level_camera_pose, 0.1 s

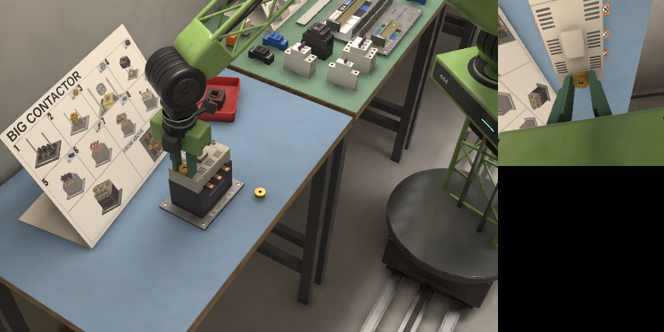R -126 899 864, 0 100 0, 89 0 -46, 24. Base. Camera 1024, 1 71 70, 100 -1 0
R469725466500600500589500454024 B500500500

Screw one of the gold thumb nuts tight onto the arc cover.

R469725466500600500589500453035
